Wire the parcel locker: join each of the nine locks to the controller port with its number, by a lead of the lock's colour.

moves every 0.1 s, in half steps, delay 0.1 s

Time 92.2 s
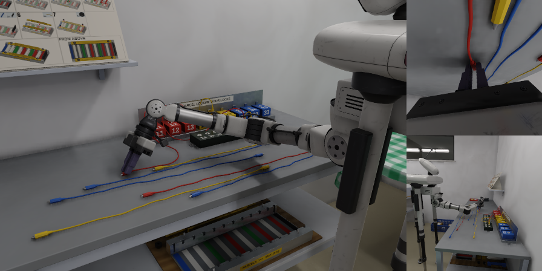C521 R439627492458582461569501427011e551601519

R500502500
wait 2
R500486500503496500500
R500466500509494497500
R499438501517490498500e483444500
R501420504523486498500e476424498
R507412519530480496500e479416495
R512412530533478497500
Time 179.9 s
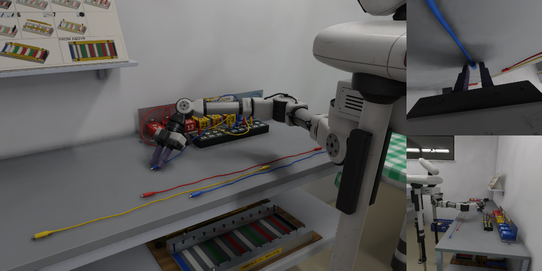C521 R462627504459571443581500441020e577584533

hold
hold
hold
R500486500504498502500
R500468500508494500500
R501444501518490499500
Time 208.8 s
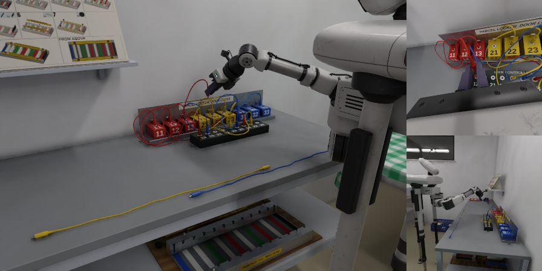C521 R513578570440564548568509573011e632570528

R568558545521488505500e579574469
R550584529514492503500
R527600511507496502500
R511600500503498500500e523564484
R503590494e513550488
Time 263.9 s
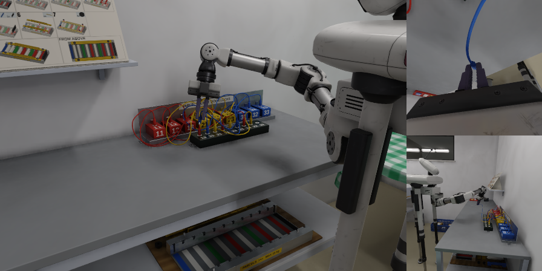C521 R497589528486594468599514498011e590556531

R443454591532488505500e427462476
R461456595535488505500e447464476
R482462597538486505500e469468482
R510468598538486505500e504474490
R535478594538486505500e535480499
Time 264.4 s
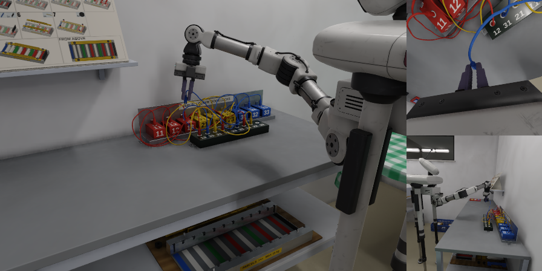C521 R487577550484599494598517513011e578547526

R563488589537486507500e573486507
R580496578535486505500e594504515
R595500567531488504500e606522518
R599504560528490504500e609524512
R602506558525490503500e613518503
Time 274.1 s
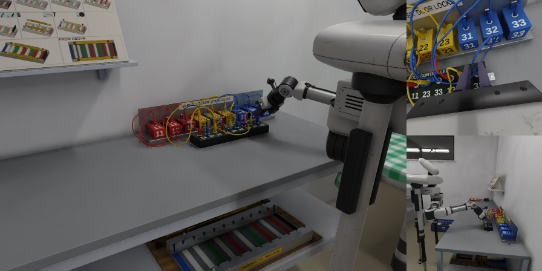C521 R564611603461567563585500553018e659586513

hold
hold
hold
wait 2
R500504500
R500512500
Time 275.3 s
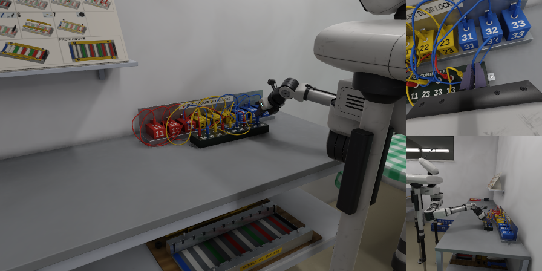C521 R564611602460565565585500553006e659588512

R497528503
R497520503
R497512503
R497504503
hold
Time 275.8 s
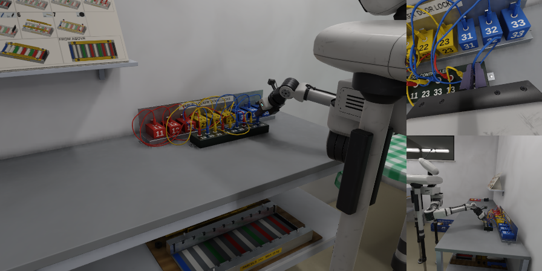C521 R564611602461567563585500553006e659587512

hold
hold
hold
hold
R500512500
R500522500e503504497
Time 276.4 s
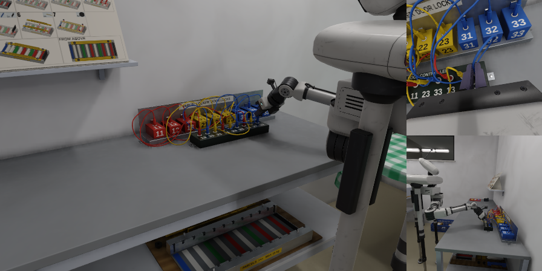C521 R564611603461567563585500553006e659587513

R500530500
R500536500
R501538501
hold
R501530501
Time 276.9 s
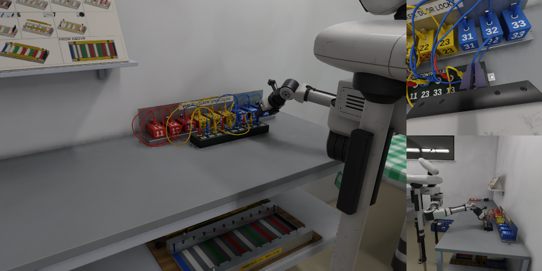C521 R564611602460564565585500553006e660588512

R501520501
R501510501
R501502501
hold
hold
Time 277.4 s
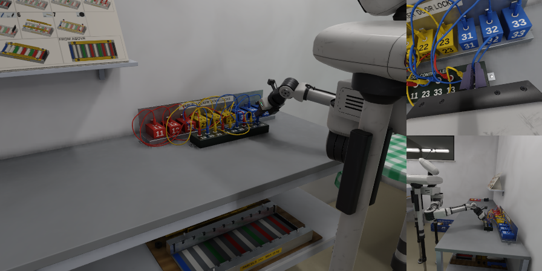C521 R564611603461567563585500553006e659587513

R503500500
hold
hold
R501500499500500500518
hold
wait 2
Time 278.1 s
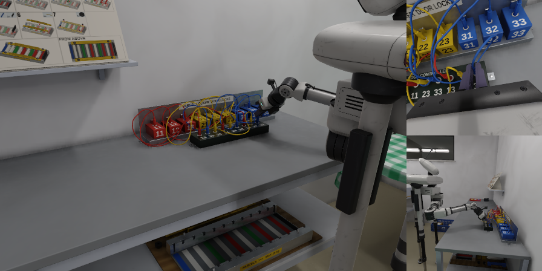C521 R564611603461567563585501553023e659587512

R500500500
hold
R503494494
R509484486
R518470472e523478481
R526458458499500499500
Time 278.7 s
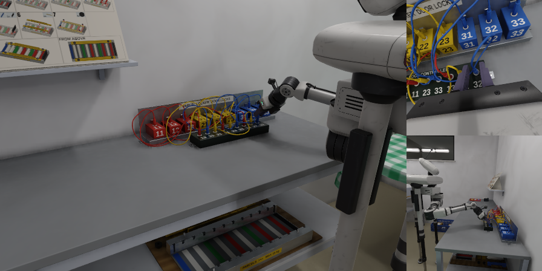C521 R565609601461567563585500553024e661585511

R535448444497500497500
R545436432494500497500
R560454426493500496540e549474442
R577484433493500496540e555486428
R583518448493500496540
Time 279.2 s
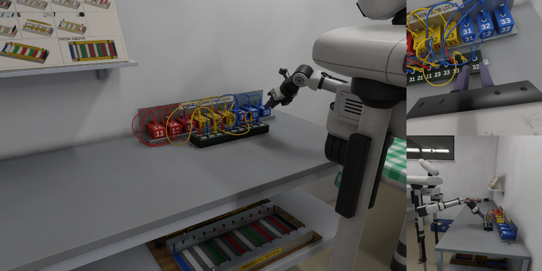C521 R577597585463570561585500552024e672578498

R580546465492502497540
R564546480494500497540
R546538487496500498528
R527522494
R511512497499500499500
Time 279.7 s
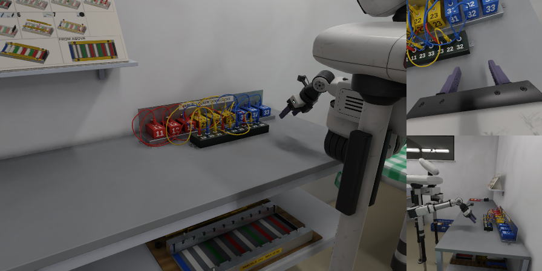C521 R593606578465574557585500552064e680585486

hold
hold
hold
hold
hold
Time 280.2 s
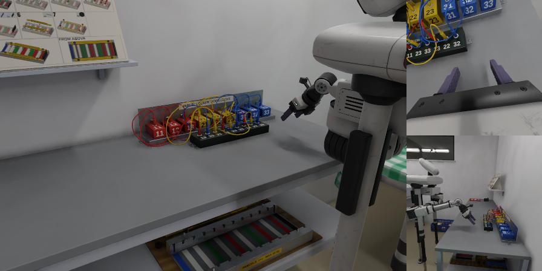C521 R594607578465574557585500552070e680585485

hold
hold
hold
hold
hold
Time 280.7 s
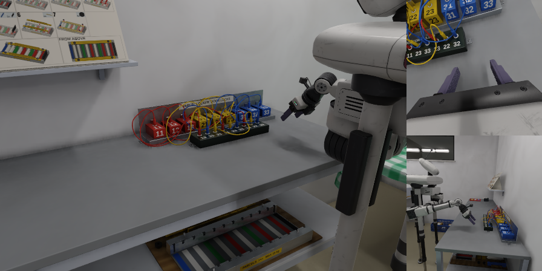C521 R594607578465574557585500552070e680585486

done
